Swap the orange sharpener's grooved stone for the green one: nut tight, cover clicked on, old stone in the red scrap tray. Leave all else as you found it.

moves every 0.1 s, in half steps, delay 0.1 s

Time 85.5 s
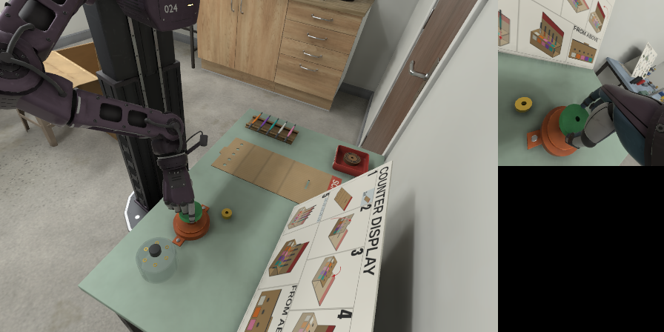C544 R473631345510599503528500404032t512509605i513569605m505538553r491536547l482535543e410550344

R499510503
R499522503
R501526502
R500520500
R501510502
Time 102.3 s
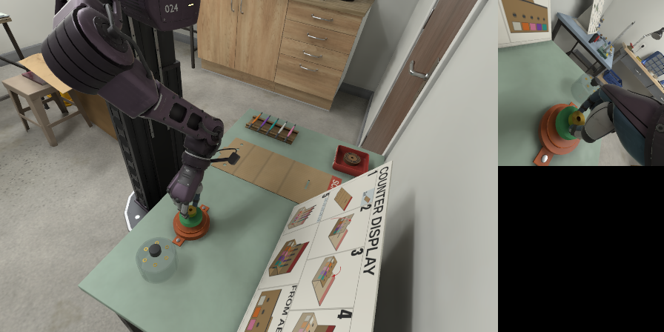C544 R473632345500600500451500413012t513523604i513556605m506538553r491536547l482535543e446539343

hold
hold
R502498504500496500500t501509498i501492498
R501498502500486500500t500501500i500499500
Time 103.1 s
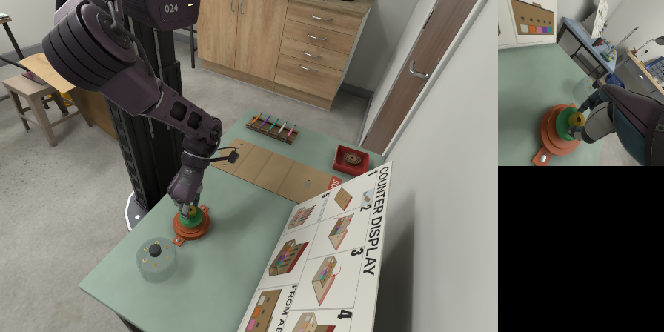C544 R473632345500600500463500407015t513520604i513558606m506538553r491536547l482535543e444538342

R497500504501380497500t500497500i500504500m500498506e366516484
R498498501501380497500i500501500m500499506r500498505l501499505e364510494
R500498500499380498500m500500505r500500504l500500503e370502502
R500498500499380498500r500500503e392498509
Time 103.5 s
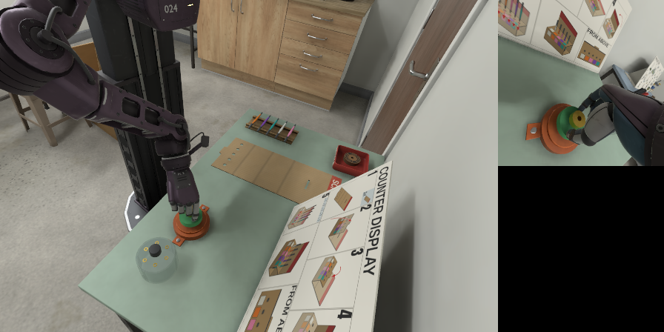C544 R473632346499600501549501413022t513515604i513564606m506536559r491535550l482534546e422540339

R500498500499380498500r500500502l500500501
R500496500501380497500r500500502
R500498500501380497500
R500498500501380497500r500500501l501500501
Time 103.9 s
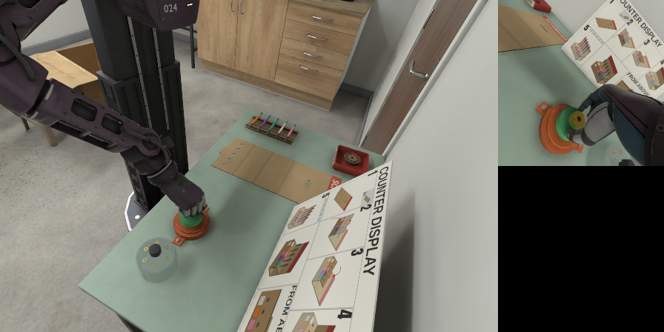C544 R473632346499600499594501466022t513515604i513563606m506537562r491534553l481534548e408538340

R500498500502380499500e552486491
R501498502500380500500r500499501e548508497
R498500501499382503500l500499501e547530503
R498500501499380503500
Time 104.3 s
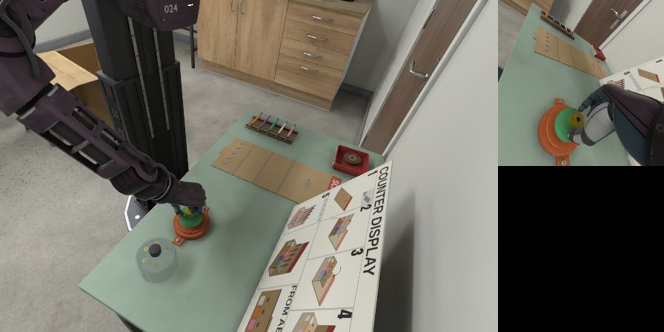C544 R473632346501600500585499553022t513515604i513563606m506537562r491534555l482534549e416535338

R497500499499382503500
R501498502501382502500t500505500i500494500
R503498501501380502500
R504498503501386502500i500494500
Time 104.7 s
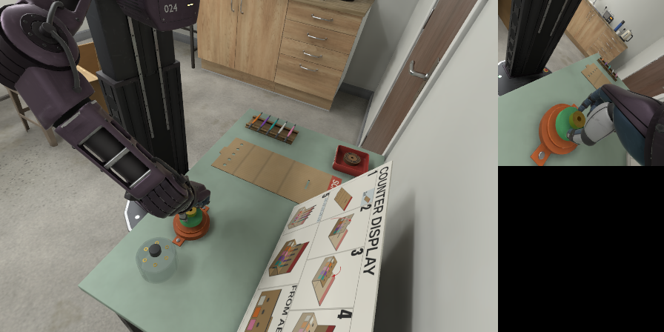C544 R473632345501600500520500598021t513516604i513562606m506537562r491534556l482533550e430540340

R501498502499414503500t500504500i500494500
R501498502498448501500t500504500i500494500
R501498502500482500500t500504500i500499499
R501500502500508500500t500501500i501494499
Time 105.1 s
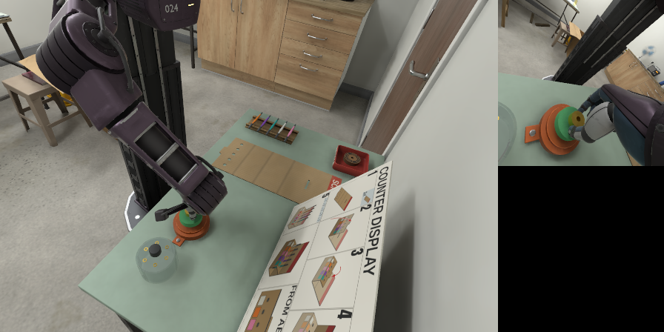C544 R473631345500600500462500593014t513521605i512557606m506537562r491534556l482533550e442541343

R499500503500552500500t500507498i502488497m500500499r500500499l501500499
R499500503498592501500t500512496i502483495m500500497r500500497l501500498
R498498501500616500500t501515495i502482494
R500498500500624500500t503515496m500500497l501500498e410482484
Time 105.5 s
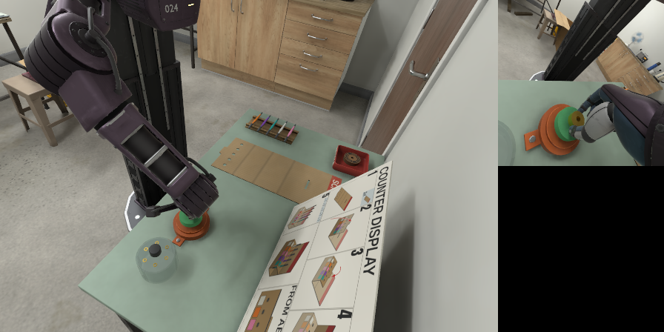C544 R473632346500600500489500599012t512522604i513555606m506537561r491534555l482533549e436541341

R500498500500624500500i503484495m500500497r500500498l501500498
R500498500500624500500r500500498
R500498500499624498500m500500497r500500498l500500498
R500498500499624498500
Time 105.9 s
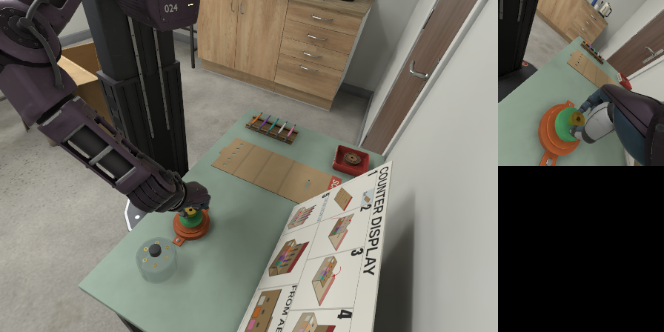C544 R473632346499600500566500576012t512522604i513555606m506537557r492533552l483533547e420538339

R501498502499622498500m500500498r500500498l500500498
R501498502501622497500m500500498r500500498
R501498502501624497500e474516507
R499498503500624500500e472542512
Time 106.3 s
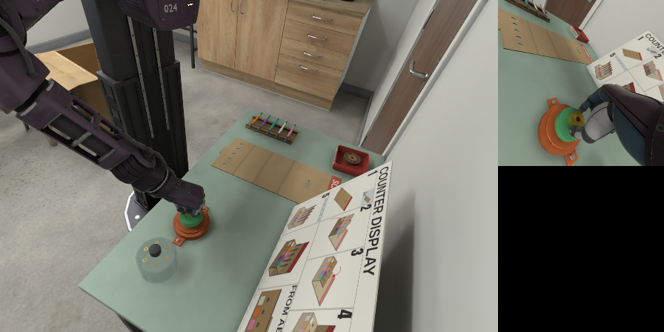C544 R473632345500600500600500504012t512521604i514554606m506537555r492533550l482533545e412534339

R497498504499624503500t504516496i501486495m500501499r500501499l500501499
R497500504501622502500
R499500503500624500500e549548508
R499498503500620500500
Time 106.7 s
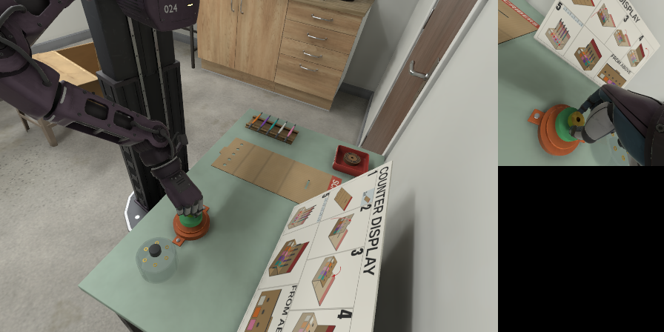C544 R473632345500600500570500429012t512521604i513554605m506538553r492534549l482533544e411542341

R500498504498602501500r500501499l500501499e569530507
R502500508501580502500e596486498
R501500506499568503500e617456495
R501498502499572503500e621448503
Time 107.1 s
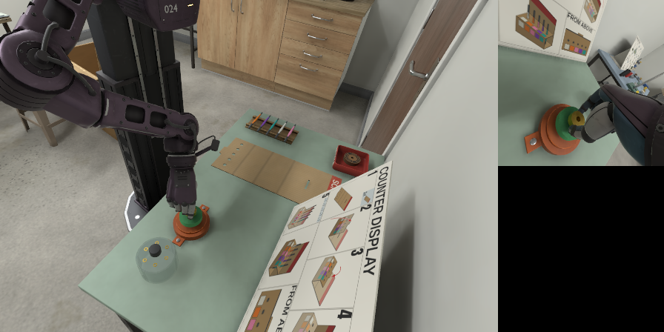C544 R473632345501600501509501400012t513523604i512556606m506538553r492535548l482534543e424547342

R501498502499590503500t503513496i503483495r500501499e608462514
R501498502498596501500e583474516
R501498502498566501500
hold
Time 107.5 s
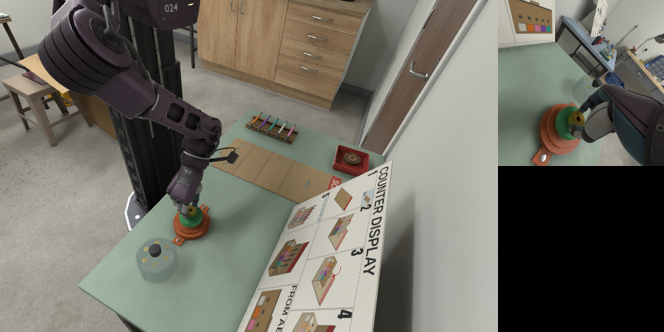C544 R473632345500600500455500411012t513522604i513555606m506538553r492535547l482535543e445539343

R502498504500506500500
hold
hold
R502498504500496500500t503513497i502486496
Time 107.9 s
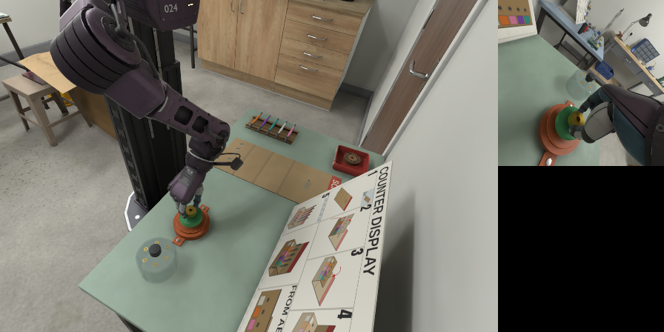C544 R473632345500600500444500417012t513522604i513555606m506538553r492536547l482535543e447540344

R501498502500486500500t501506499i500493499
R501498502500450500500t500499500i500501500e493488495
R501498502500410500500t500497500i500502500e463490485
R501500502501386502500t500495500i501504500e421502478
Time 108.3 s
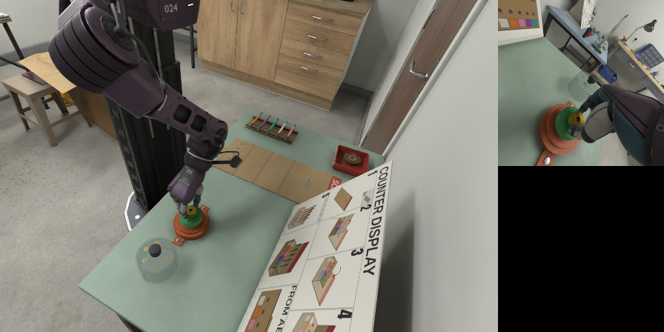C544 R473632345500600500450500414013t513522604i513556606m506538553r492536547l482535543e446539343

R499500503500382500500t500493500i501507499m500499503r500499502l500499502e385516479
R497500504501382497500t499494500i500506499m500499506r500498505l500499504e368516485
R497498504501380497500t500498500i500504499m500498506r500500504e364510494
R499498503499380498500i499500500m499499506r500499503e371506504
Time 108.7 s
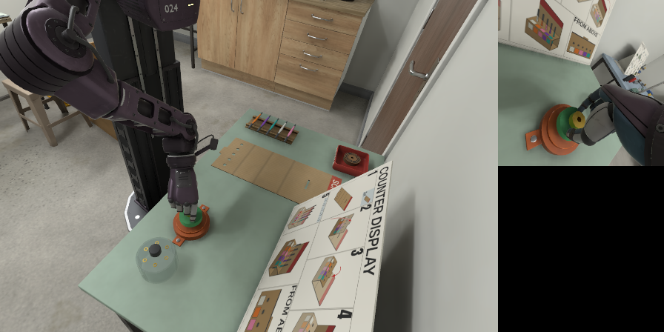C544 R473632346500600501531501405023t513515604i513563605m506537556r492535549l482534544e428540340

R500498500499380498500r500500502l501499503e394496508
R499498498499380498500t500501500
R499498498501380497500r500500502
R500498500501382497500m500501501l500500502
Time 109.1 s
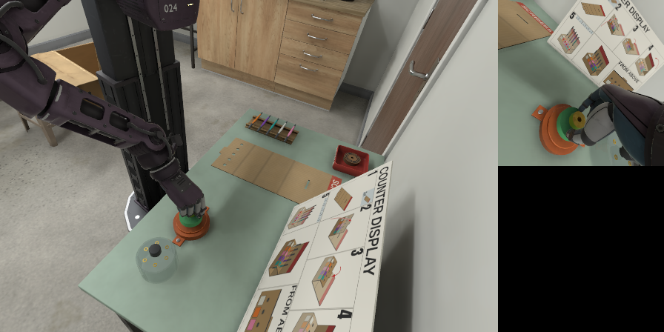C544 R473632346499600500585501448022t513515604i512563605m505536561r492534552l482533548e409539340

R500498500502382499500r500500502
R500498500500380500500e552486491
R502498499500380500500e548510497
R500500500501382502500r500500501e545530504
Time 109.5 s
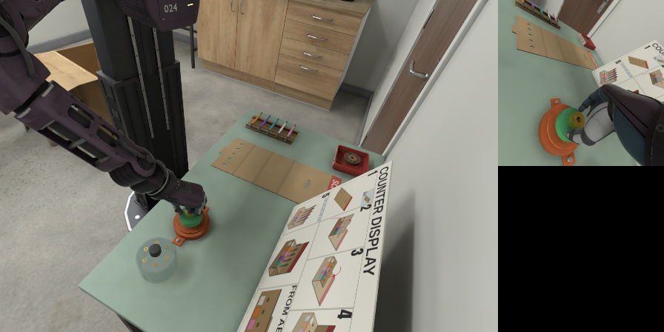C544 R473632346501600500593499535022t513515604i512563605m505537562r492534555l482533550e414534339

R497500499499382503500
R498500501499382503500
R501498502501382502500t499505500i500495500
R502498504501382502500
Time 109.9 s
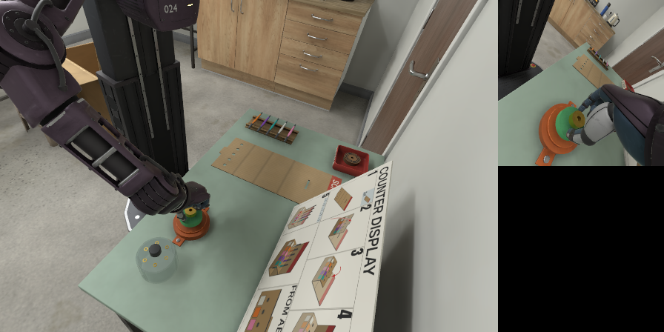C544 R473632345501600500539500592022t513515604i512563605m505537562r492534555l482533550e425539339

R503498501501386502500i500495500
R503498501498414501500t500504500i500494500
R501498502498448501500t500504500i500494500
R499498503500482500500i500499500
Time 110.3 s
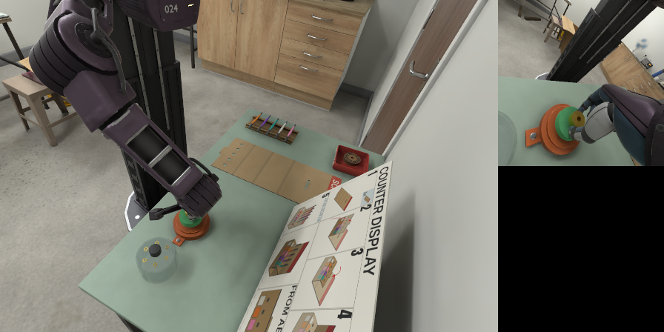C544 R473632345500600501468500595015t512520604i513558606m505537562r492534555l482533550e441542342

R501500502500508500500t500501500i500496499
R501500502500554500500t501506499i502491498m500500499r500500499l500500499
R500500504498594501500t501512497i502485496m500500497r500500497l500500498
R499500503500616500500t502515496i503483495l501500498
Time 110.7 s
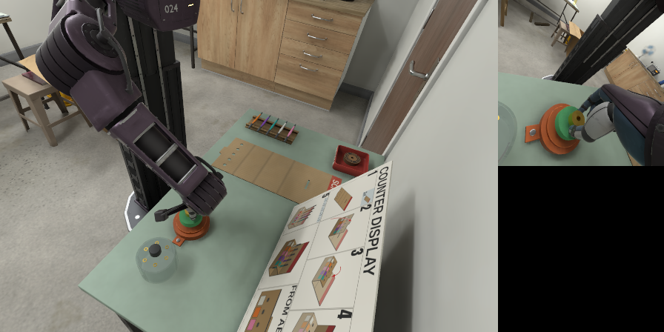C544 R473632345500600500472500596013t512522605i513557606m505537562r492534555l482533550e440542342

R501498502500622500500m500500497l501500498e407484485
R500498500502622499500t503516495m500500497r500500498l501501498
R501498502500624500500i501484495r500500498
R499498503499624498500m500500497r500500498l500500498
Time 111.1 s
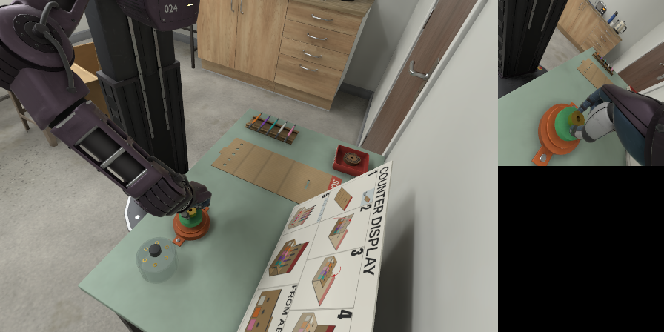C544 R473632345500600500549500587011t511522604i514556606m505537558r492534552l483533548e423539339

R499498503499624498500
R501498502501624497500m500500498r500500498l500500498
R503498501501624497500m500500498r499500498e484488499
R503498501501622497500e479518507
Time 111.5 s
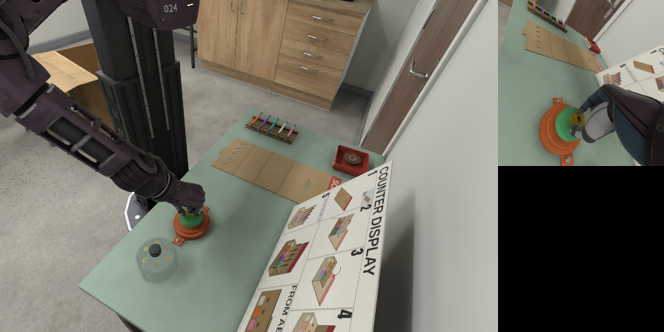C544 R473632345500600500597500524011t512522604i512555605m505537555r492534550l482533546e412535339

R499498503501622502500t503516496i502486496m500501498r500501498l500501498e477540512
R498498501501624502500
R499498503499624503500t504517496i502487496r500501499
R499498503498622501500e549548508
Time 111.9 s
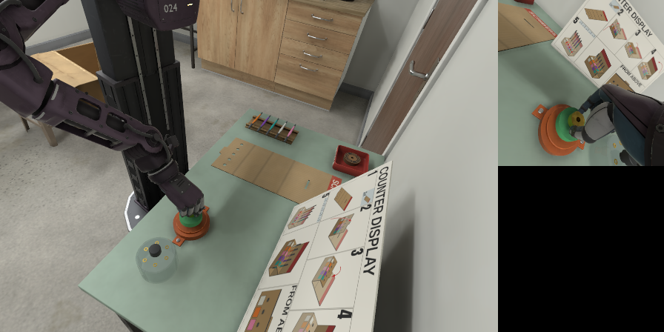C544 R473632345500600501583500444012t512522604i512555606m505538553r492535548l482534543e409540340

R500500504498618501500
R500500504498600501500t503516495i502485495r500501499l500501500e565530507
R501500506501580502500e591490498
R502500504501566502500e612456494
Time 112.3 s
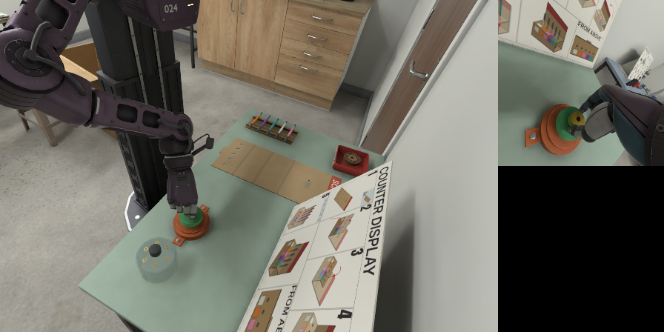C544 R473632345500600500521500402012t512522604i512556606m505538553r492535548l482535543e420549342

R501498502498568501500e615450501
R500498500498588501500e608460512
R501498502499598503500e588476517
R501498502499572503500
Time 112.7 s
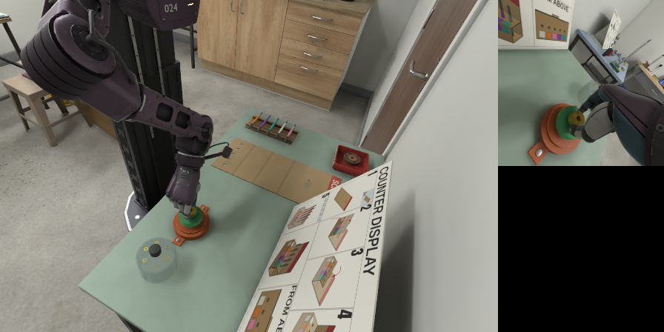C544 R473632345501600500472500404012t513523604i512556605m505538553r492536547l482535543e440541342

R501498502
hold
hold
R501498502500496500500t502511497i502489497
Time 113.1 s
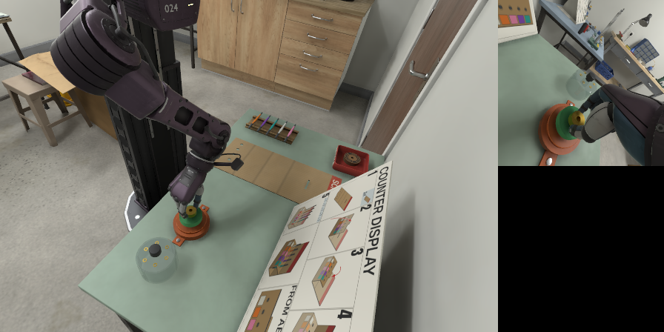C544 R473632345500600500444500417012t512523604i512556605m505538553r492536547l482535543e446540344

R501498502500486500500t500503499i500497499e504488498
R501498502500450500500t500499500i500501500
R501498502500410500500t500497500i500503500e463490485
R499500503502386499500t500495500i500506500e416506478
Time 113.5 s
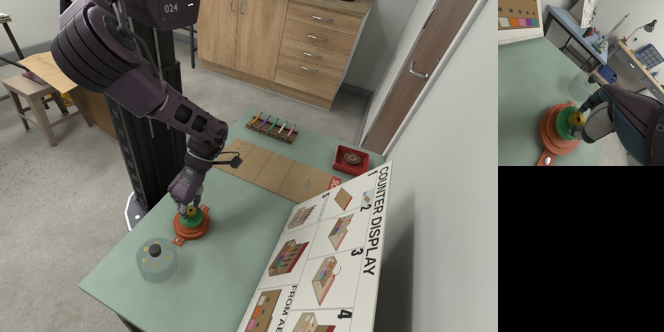C544 R473632345500600500455500411014t513521604i512557605m505538553r492536547l482535543e447538343

R497500504502380499500t499493500i500506500m500499504r500498502l500500502e382516478
R497498504499382498500i500505500m500498506r500498505l500498504e368516485
R499498503499382498500t500498500i500502500m500498506r500499504l500499503e367512495
R499498503499380498500m500500505r500500503l500498504e371506504
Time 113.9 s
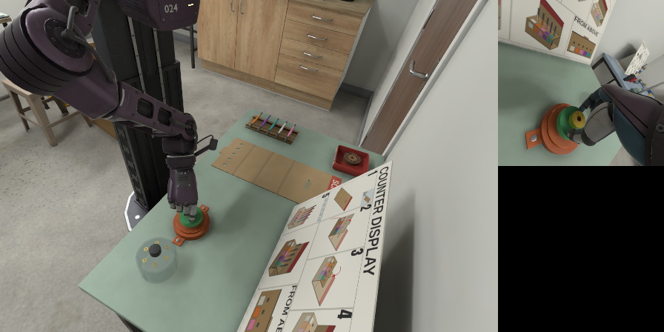C544 R473632346499600501531501405022t512515604i512563606m505537556r492534549l482535545e428540340

R500498500499380498500i500499500m500501504r500500502l501499503e391494507
R499498498499378498500
R499498498501380497500r500500502
R500498500501380497500m500500501l500500501
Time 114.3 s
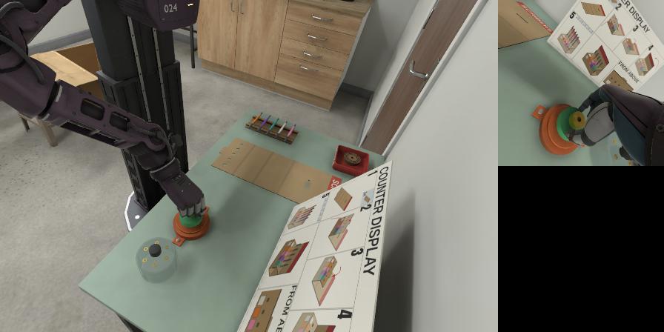C544 R473632346499600499590500457023t513515604i512564606m505537562r492534553l482533549e409539340

R503498501502380499500r500500502l500500501
R503498501502380499500e556486491
R502496499500380500500r500500502e548510497
R498498501501380502500e545532504
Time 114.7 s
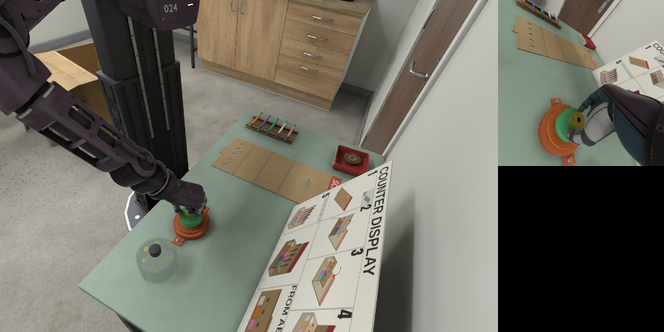C544 R473632346501600500593499536022t513515604i512563606m505537562r492534555l482533550e414534339

R496500500499380503500
R498500501499382503500
R503500501501380502500t500505500i500494500
R504498503501380502500
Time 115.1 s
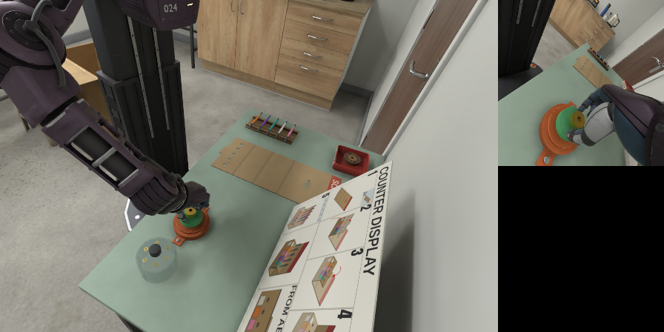C544 R473632345501600500539500592022t513515604i512563606m505537562r492534556l482533550e425539339

R504498503501388502500i500494500
R503498501498414501500t500504500i500493499
R501498502498448501500t500503500i501494500
R501498502498482501500t500503500i500498499
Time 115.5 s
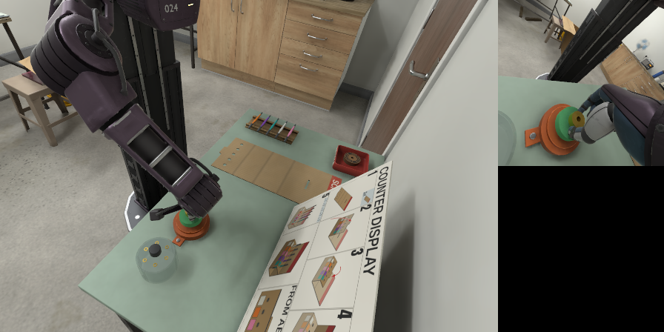C544 R473632345500600501467500594015t513520604i512558606m505537562r492534556l482533550e441542343

R501498502500510500500t500501500i501496499
R501500502500554500500t500507498i501490497m500500499r500500499l500500499
R499500503500592500500t501512497i502485496m500500497r500500497l500500498
R499498503500616500500t501514496i502484495
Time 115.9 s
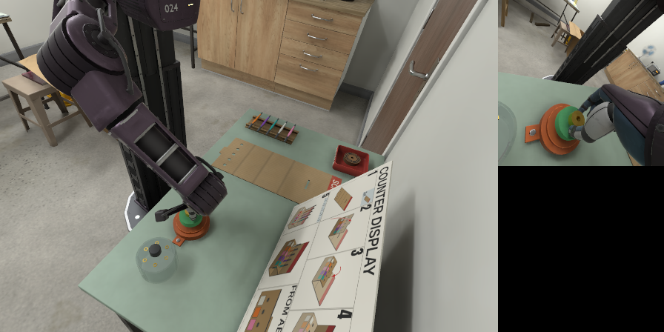C544 R473632345500600500471500596013t513521604i513557605m505537562r492534556l482533550e440542342

R501498502500624500500t502514496i502484495m500500497l501500498
R501498502500626500500m500500497r500500498l501501498e406480488
R500498500499624498500t503514496r500500498
R500498500499622498500m500500497r500500498l500500498
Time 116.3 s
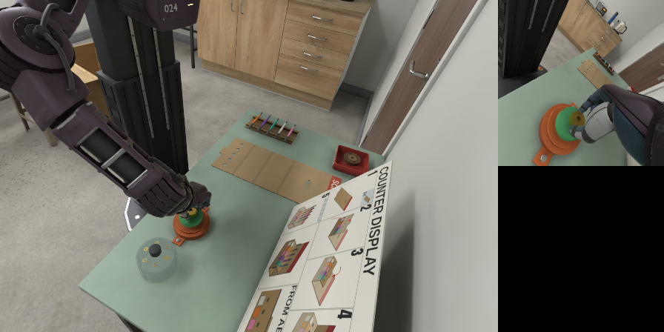C544 R473632346499600500548500588011t512522604i512555605m505537559r492534553l483533547e423540339

R501498502501622497500r500500498l500500498
R501498502501624497500
R501496502501624497500m500500498r500500498l500500498e484486499
R501496502500624500500e478510505
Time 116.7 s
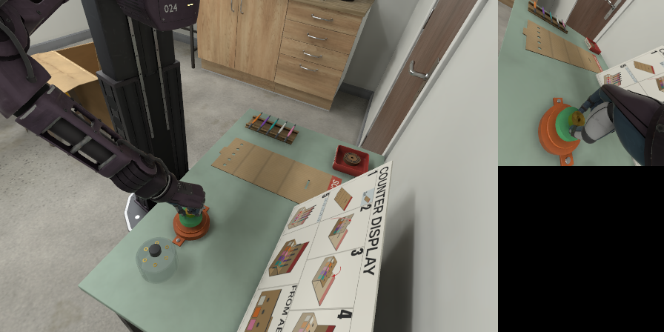C544 R473632345500600500597500524012t512522604i512555605m505537556r492534550l482534545e412535339

R501498502500624500500
R499498503501622502500t503515496i502487496m500501498r499501499l500501499
R499498503500622500500
R499498503498622501500
